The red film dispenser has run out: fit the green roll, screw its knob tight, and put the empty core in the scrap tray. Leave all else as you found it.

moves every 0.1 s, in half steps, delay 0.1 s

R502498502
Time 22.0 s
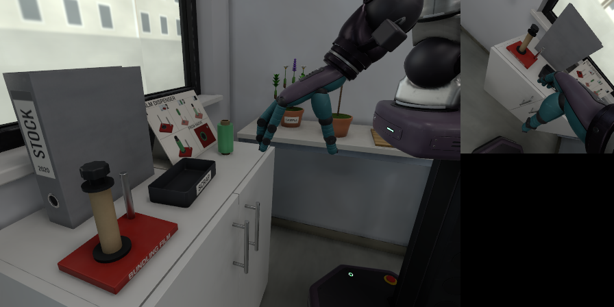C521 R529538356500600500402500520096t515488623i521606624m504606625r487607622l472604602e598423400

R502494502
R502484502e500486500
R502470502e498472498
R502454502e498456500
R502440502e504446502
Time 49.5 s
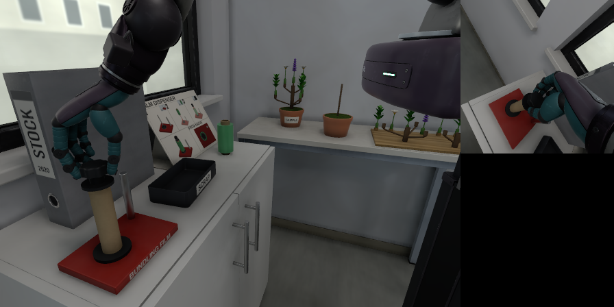C521 R447541342500600500403500477033t515522624i521570626m504570626r487562621l472565609e516416375

R506498506498362500500t502531490
R504498506498362500500
R504498506498362500500
R504498506500364500500e452584501
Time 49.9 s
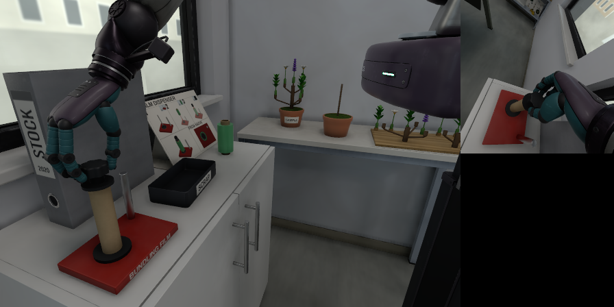C521 R447541342500600500446500416034t514522624i520570626m504570626r487562621l472565609e516427393

R504498506500372498500i500479494
R504498506500380498500
R504496506500402498500
R504492504500428498500
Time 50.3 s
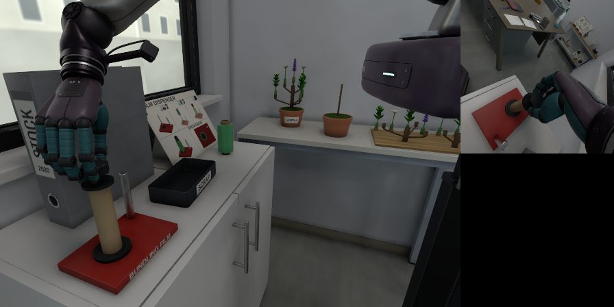C521 R447541342500600500517500401033t514522624i521570626m504570626r487562621l472565609e508439392

R504490504500456498500
Rt503530491
hold
hold
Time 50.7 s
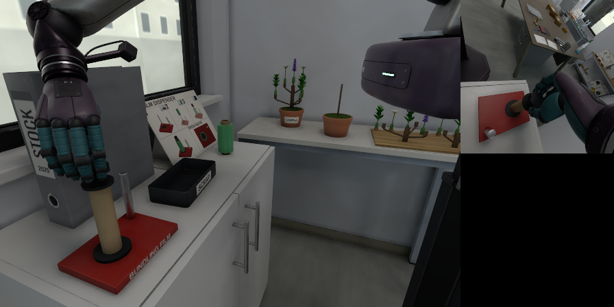C521 R447541342501600499548499412034t514522624i522570626m504570626r487562621l472565609e504445387

Rt504528491i499480494
hold
R504494504t502517496i499488497m500493498
R504496504502506502500t500503500i500498500m500499500
R504500504502516502500t500498500i500502500m500502500r500502500l500502500
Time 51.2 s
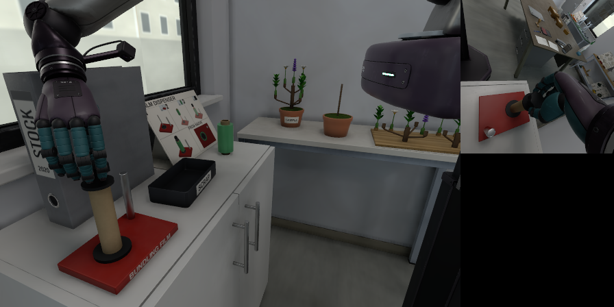C521 R447541342501600499549499413034t513521624i521571626m503571626r487562621l472565609e504445387

R502500502500536502500t500497500i500504500m500504500r500504500l500504500
R502500502500558500500t501493499i500507499m500507499r500512500l500510500
R502500502500584500500i500508499m501508499r500514500l500513500
R502498500500604500500t501497500i500504499m501504499l500511500
